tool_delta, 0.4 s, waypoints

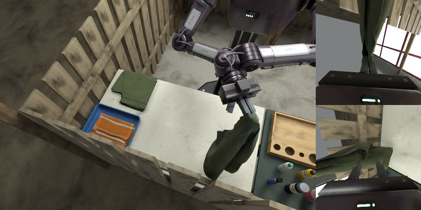R 250 817 378, -25 57 -78, 14 82 55, 44. L 229 549 221, 25 3 -97, 97 3 25, 2. Base. Camera 1211, -8 89 45, 100 9 0

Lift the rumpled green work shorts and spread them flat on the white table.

R493500531500502502500 L499500500500500500498 B500500500
